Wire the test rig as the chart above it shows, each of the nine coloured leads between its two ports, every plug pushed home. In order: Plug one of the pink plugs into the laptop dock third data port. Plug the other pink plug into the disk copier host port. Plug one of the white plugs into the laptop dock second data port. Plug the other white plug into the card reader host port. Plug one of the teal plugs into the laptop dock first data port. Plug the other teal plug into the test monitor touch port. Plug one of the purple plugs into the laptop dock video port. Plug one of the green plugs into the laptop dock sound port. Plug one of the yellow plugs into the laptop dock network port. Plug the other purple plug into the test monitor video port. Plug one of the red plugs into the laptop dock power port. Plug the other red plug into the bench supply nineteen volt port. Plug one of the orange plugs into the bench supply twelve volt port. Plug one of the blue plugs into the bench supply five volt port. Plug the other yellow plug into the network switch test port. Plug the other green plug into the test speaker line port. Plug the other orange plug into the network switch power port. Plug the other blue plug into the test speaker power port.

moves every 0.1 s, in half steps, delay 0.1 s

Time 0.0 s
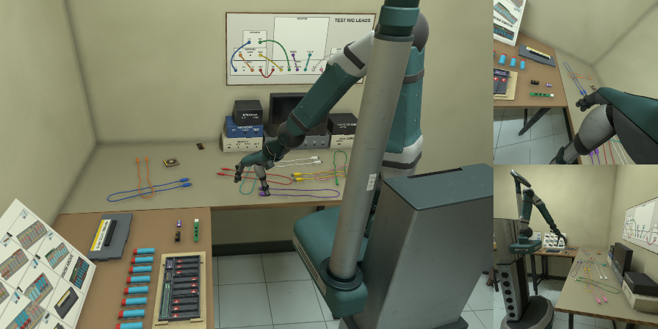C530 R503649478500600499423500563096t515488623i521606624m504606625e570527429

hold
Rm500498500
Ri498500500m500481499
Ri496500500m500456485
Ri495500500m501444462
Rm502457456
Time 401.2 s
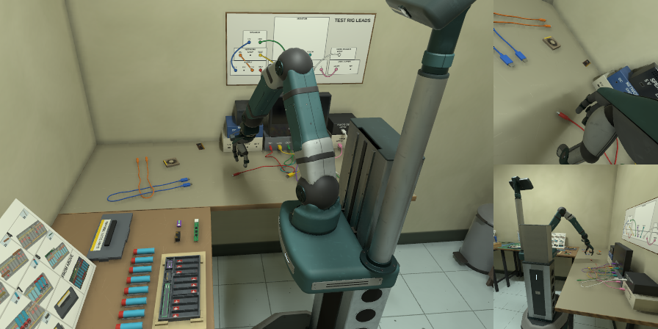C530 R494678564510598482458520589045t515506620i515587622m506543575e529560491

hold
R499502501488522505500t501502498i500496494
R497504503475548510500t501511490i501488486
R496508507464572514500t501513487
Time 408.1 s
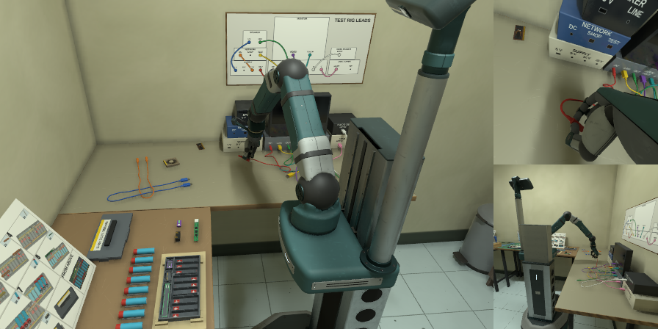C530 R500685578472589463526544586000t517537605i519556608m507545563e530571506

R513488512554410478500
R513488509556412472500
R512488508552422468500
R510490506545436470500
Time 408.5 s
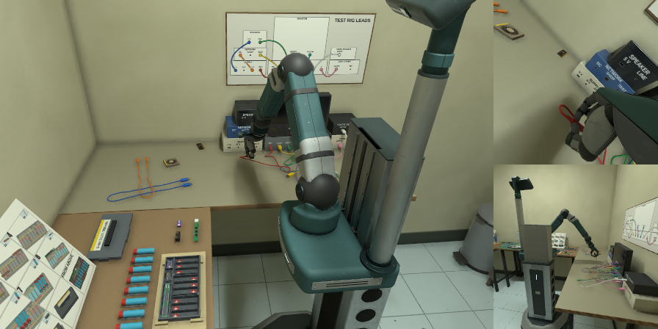C530 R504683581504600492470509595000t517537605i519556608m507545563e532565500

R506494505533456478500
R503498503516480488500
hold
R500500500500500500500
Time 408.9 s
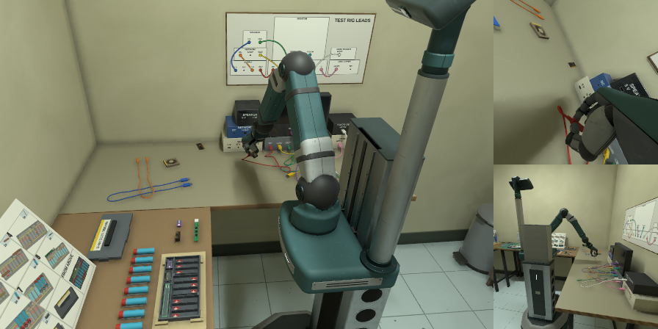C530 R505682583516598513447497585000t517537605i519556608m507545563e532563498

hold
R500500506498492493500
R505502515493480481500
R509504526488464468500
R512506535483452459500t504515493i503484489
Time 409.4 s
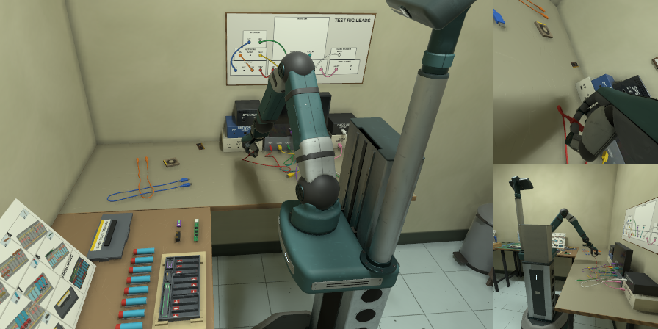C530 R506682584521597513442502581000t517537605i519556608m507545563e532564499

R515504540480442456500
R517500544479438457500
R520500550476436460500
R523500555475436465500
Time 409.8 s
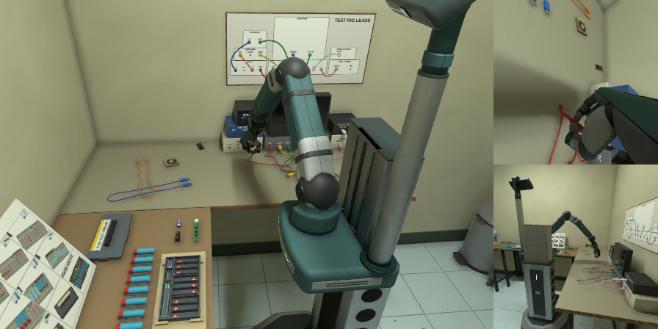C530 R510682592544589513421532552000t519537606i519556608m507545563e531571506

R525508565477442472500
R524518575482456481500
R522526575488474489500
R518528567
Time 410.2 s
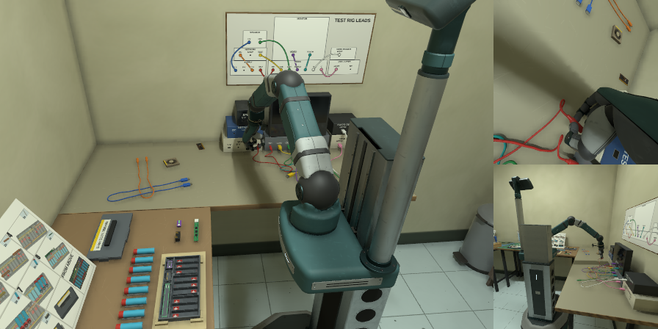C530 R515684605555581520417554511000t519537606i519556608m507545563e530584519

R513522546500500500500
R507512522
hold
hold
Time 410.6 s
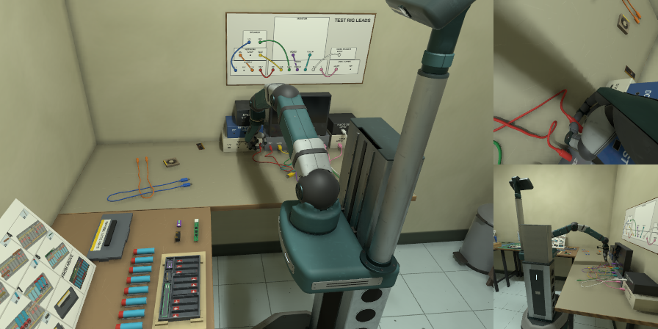C530 R518688615556580520418556507000t519537606i519556608m507545563e530596526

R500500500500500500500
hold
hold
hold
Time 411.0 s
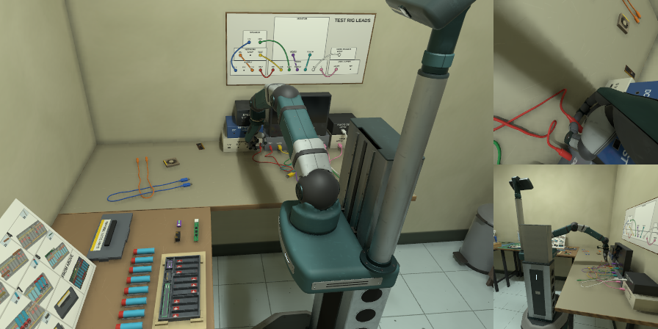C530 R518688615556580520418556507000t519537606i519556608m507545563e530597526

R495510506499496499500
R491522510499490499500
R488530516497488497500
R488530516497488497500
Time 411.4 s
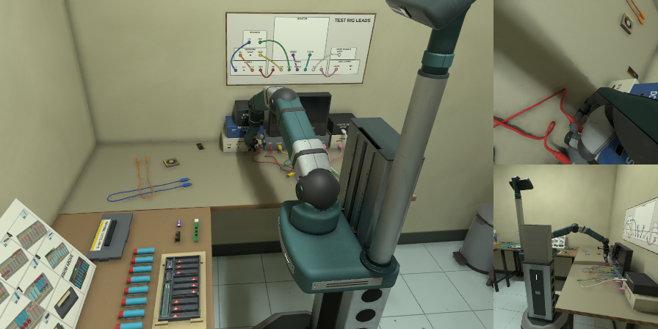C530 R516691616556580521418557503000t519537606i519556608m507545563e529599527

R490530515497488497500
R491526513499490499500
R495516509500494500500
hold
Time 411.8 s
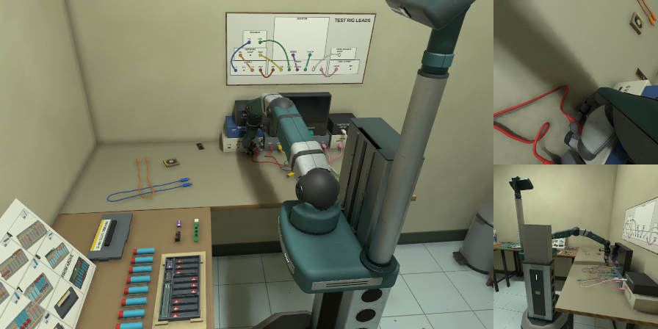C530 R514697619556579524419558496000t519537606i519556608m507545563e528609530

Rt501514492
R500500500500500500500
hold
hold
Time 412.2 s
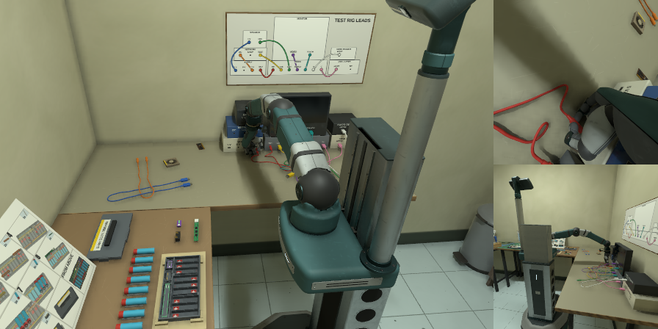C530 R514697620556579524419559495000t519537606i519556608m507545563e528610530

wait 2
R502500504
R502498507
R501498508
R499498507
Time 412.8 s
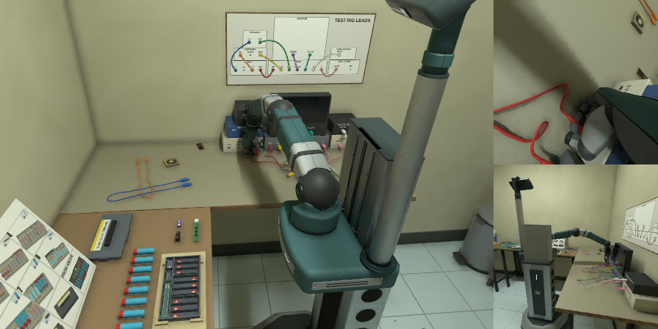C530 R514697620556579524419559495000t519537606i519556608m507545563e528611531

R500500506
R500500506
R499500507
R501498508
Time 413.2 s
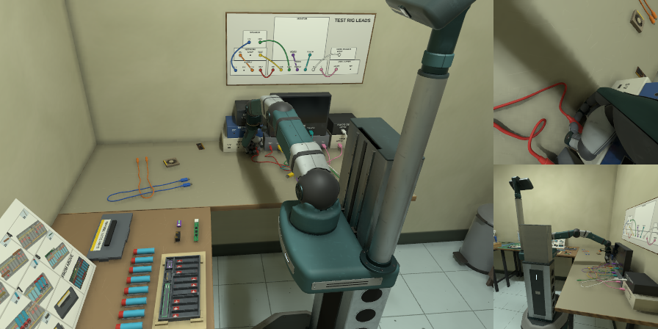C530 R514697622556579524419559495000t519537606i519556608m507545563e528613531

R499498507
hold
hold
R500496503499498499500t500514493i504484488
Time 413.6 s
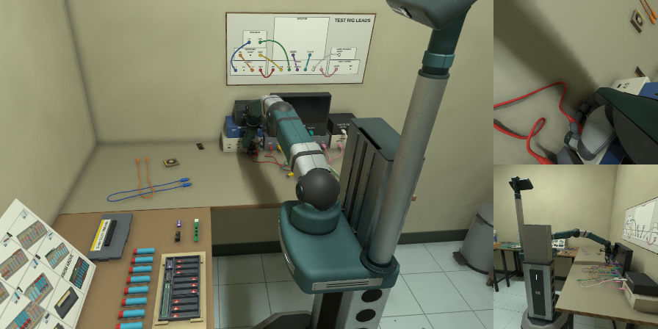C530 R514697622556579526419558496000t519537606i519556608m507545563e528612531

R500494500501494499500
R500490497506488500500
R498488496508484499500
R499490499507488498500
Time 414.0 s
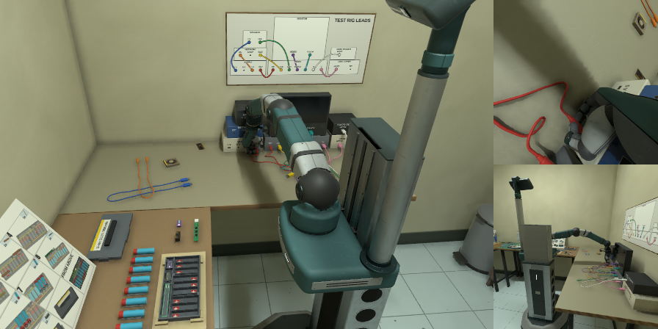C530 R514696622555578530419559494000t519537606i519556608m507545563e528609530

R498494506
R498496509
R498496511
R498498511
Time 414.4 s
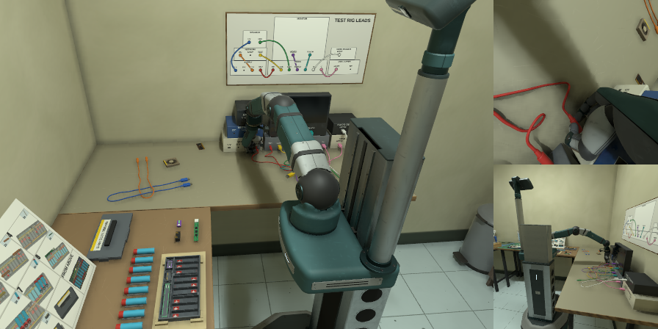C530 R514695622553577535420559491000t518537606i519556608m507545563e528607529

R498498514
R498496514
R498496514
hold
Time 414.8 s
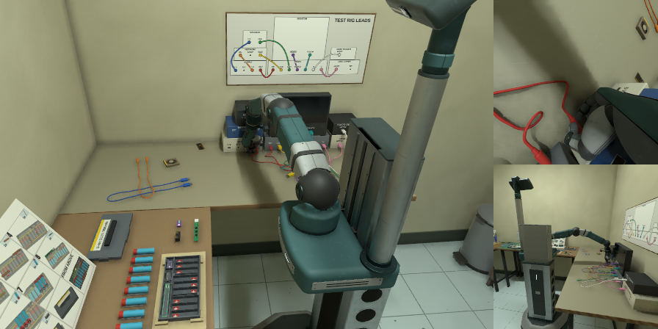C530 R514696624553577535420559491000t519537606i519556608m507545563e528609530

hold
R499496510
hold
Rt499513493i504484488
R500496503t499511494i504486489
R500496497t499508497i502489493
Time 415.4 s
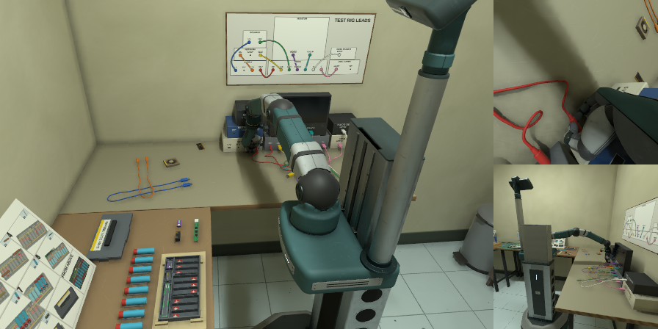C530 R514696624553577535420560491000t519536606i519556608m507545563e528610530

R500498497t500503499i501496498
R500498497t501499500i500501500
R500500497500500500500t501497501i498503500
Rt501495501i499505500
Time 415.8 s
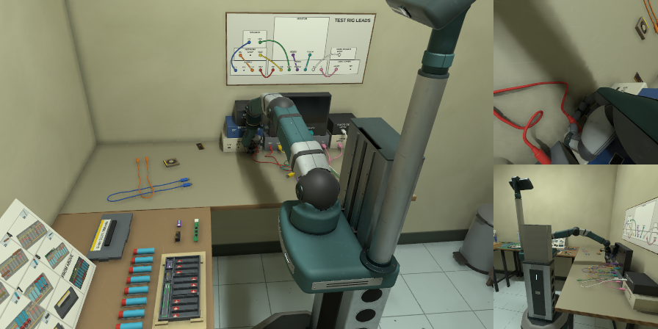C530 R514695624553577535420559491000t519535607i520556608m507545563e528608530

Rt499493500i498509499m500499505
Rt498493500i498507499m500498507
R500500500t499498499i499504500m500498508
R499498499t499501499m500500506
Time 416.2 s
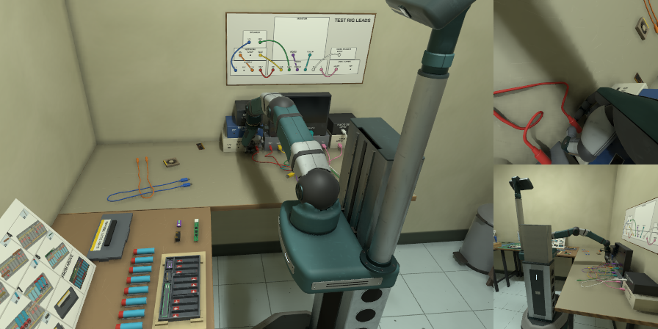C530 R514695624553577535420559491011t519528607i518564608m507543567e528608530

R490484491i500499500m500501505
R482468481503502503500t499495500i499505500
R491454462510518509500
R508448443519538517500
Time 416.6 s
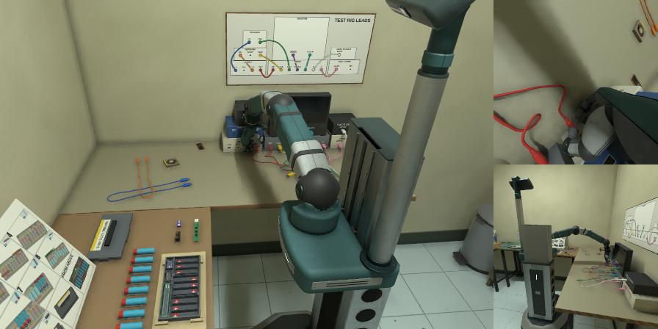C530 R512692622553577536420559492011t518528606i517566608m507543574e527604528

R520446429526552525500
R527450425526558531500
R528454423523560534500
R529456425524558537500
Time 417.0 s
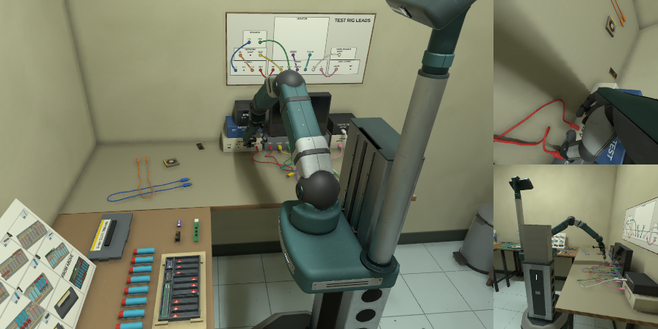C530 R515682609551580532415544528018t517524607i517570608m507544574e531579515

R528454426524556540500
R530456427522552541500
R526462437518544537500
R521472452515534529500
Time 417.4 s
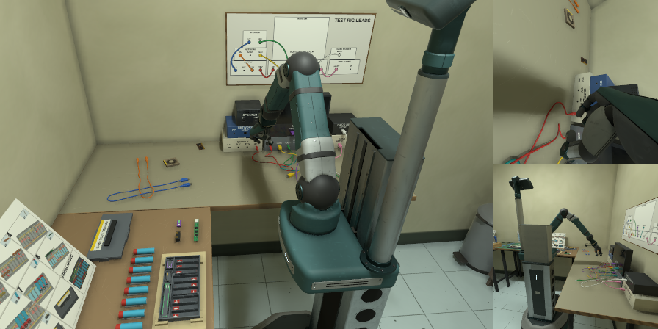C530 R520673594539588528426512566019t517524607i517570608m507544574e537563498

R513484474508518518500
hold
hold
R501502501
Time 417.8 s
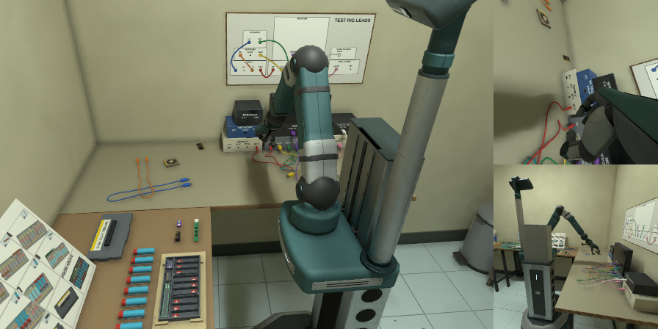C530 R522669587531591529436497577019t517524607i517570608m507544574e539558491

hold
R500500500500500500500
B504500500
R500500500 B516500500
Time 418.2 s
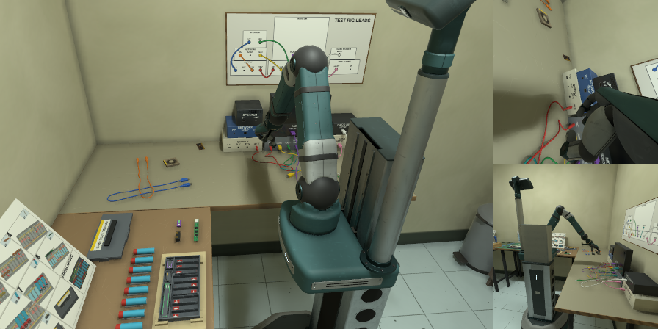C530 R522669587531591529436497577019t517524607i517570608m507544574e539558491

B532500500
B546500500
B551500499
B548500499
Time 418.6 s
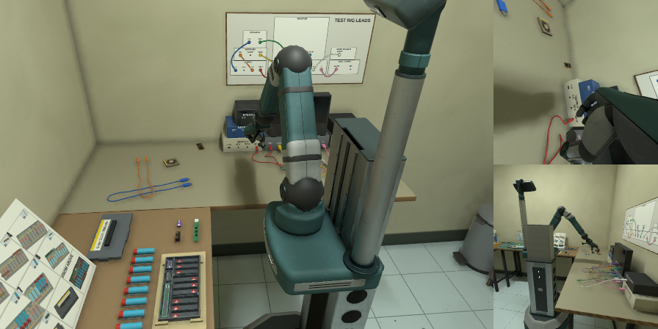C530 R508669586531591529436497577019t517524607i517570608m507544574e528558489

B536500499
B520500500
hold
hold
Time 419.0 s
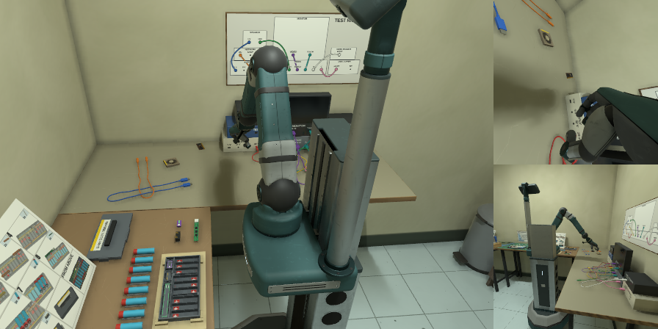C530 R496669584531590529436497577019t517524607i517570608m507544574e513558488

hold
hold
hold
hold
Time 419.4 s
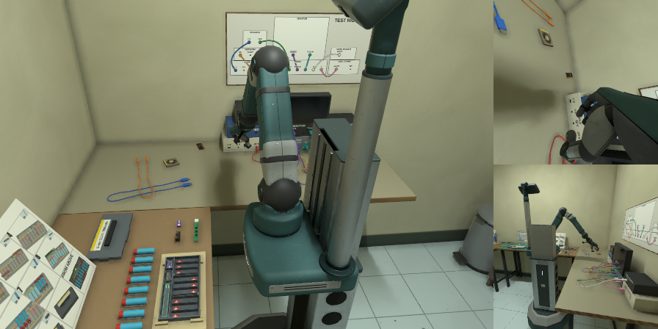C530 R496669584531591529436497577019t517524607i517570608m507544574e513558488

R475500504501494499500t499494500i499508500
R445500508501488499500t498487509i498517513
R413500514503480497500t498485513
R392500517503476497500
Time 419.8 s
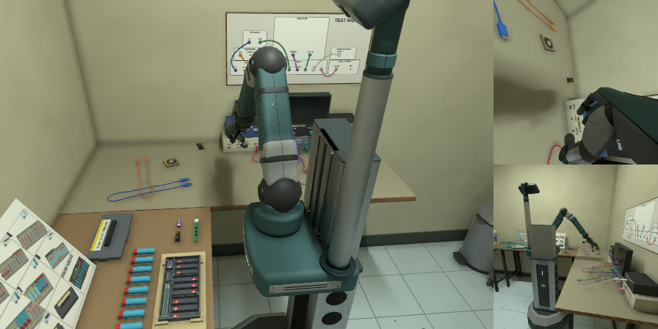C530 R489669586530590531432497573032t516516612i515582616m507544574e511559489

R378502517504474498500t498494506
R375502518504474498500
R372502518505474497500
R371500516505476497500t501499500
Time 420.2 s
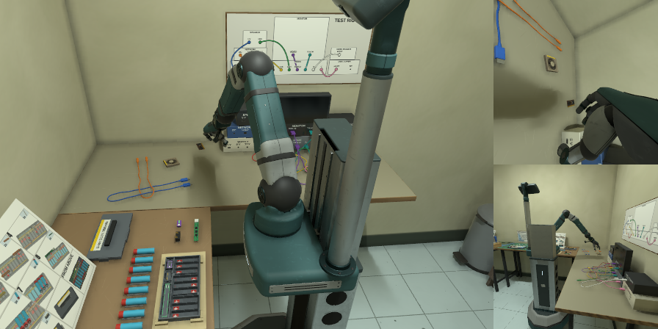C530 R465669590526589538420498560044t514507620i515587621m507544574e503563493

R371500516506476500500
R371502516504478498500
R371502516504478498500
R371502516506478500500
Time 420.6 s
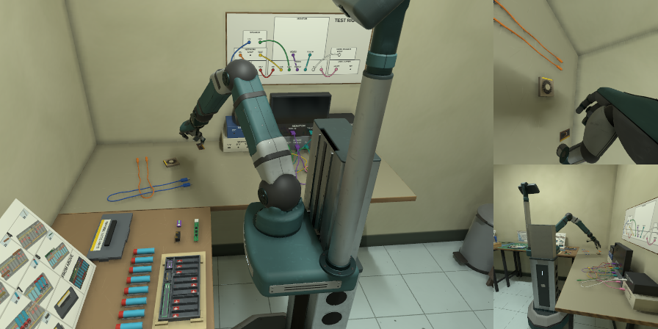C530 R440669595521587545411498546044t515506620i515587621m507544574e493570498

R372502515507480498500
R372506515506480500500
R373516516506482500500
R376528516506484500500
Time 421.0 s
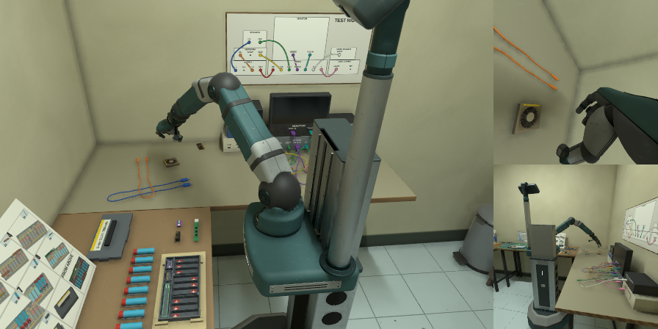C530 R414670599516585550406498533044t515506620i515587621m507544574e481581503

R386546514504486501500
R399560512501490501500
R421558511501492501500
R442544508
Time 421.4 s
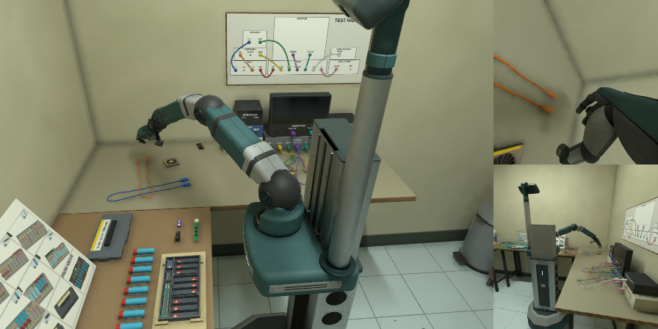C530 R392680602512584552403498524044t515506620i515587621m507544574e470600508

R469524502
R487510499501498501500
hold
hold
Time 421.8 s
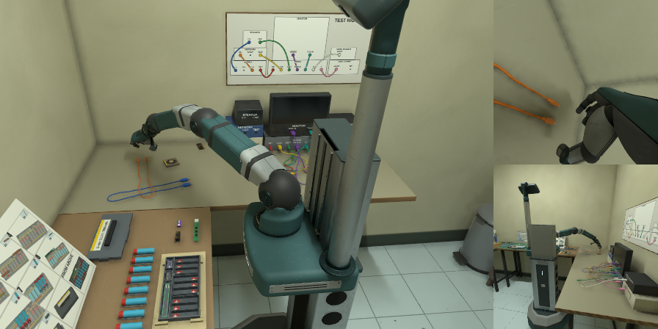C530 R386684603510584553403498522044t515506620i515587621m507544574e466611509

R513514488498494490500
R528528477497488479500
R532538475497486476500
R527540481496488480500
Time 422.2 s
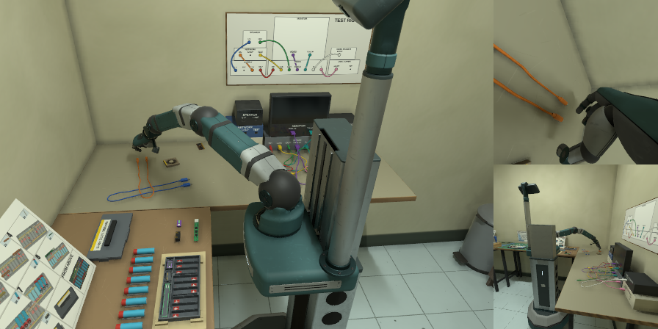C530 R390688600515583553402507517044t515506620i515587621m507544574e466610509

R515540489
R504532496498498496500
R497518497
R489506498500498500500
